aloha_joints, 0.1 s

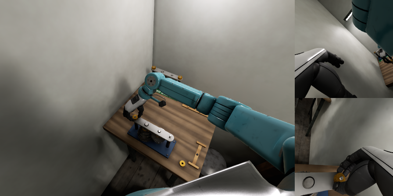R joints 47 19 -55 69 78 -68 -62, 462 -61 137, -1 0 -100, -4 100 0, 22, tips 15 26 125, 24 61 126, 6 64 125. L joints -29 25 110 144 134 -98 -19, 129 362 487, 49 -23 -84, -73 42 -54, 96, tips 15 12 123, 21 -106 124, 4 -106 125. Torso joints 495. Base. Head -16 50. Camera 96 -21 708, 62 -18 -76, -27 -96 0
[-0.508, 0.437, 1.925, 2.510, 2.336, -1.703, -0.336, 1.00, 0.015, 0.012, 0.123, 0.021, -0.106, 0.124, 0.004, -0.106, 0.125, 0.820, 0.334, -0.968, 1.202, 1.364, -1.188, -1.077, 0.23, 0.015, 0.026, 0.125, 0.024, 0.061, 0.126, 0.006, 0.064, 0.125, 0.495, 0.000, 0.000, 0.000, -0.278, 0.868]

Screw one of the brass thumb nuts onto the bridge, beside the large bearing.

[-0.508, 0.437, 1.925, 2.510, 2.336, -1.703, -0.336, 1.00, 0.015, 0.012, 0.123, 0.021, -0.106, 0.124, 0.004, -0.106, 0.125, 0.819, 0.334, -0.968, 1.201, 1.364, -1.188, -1.077, 0.05, 0.016, 0.038, 0.121, 0.023, 0.057, 0.124, 0.006, 0.058, 0.123, 0.495, 0.000, 0.000, 0.000, -0.278, 0.868]
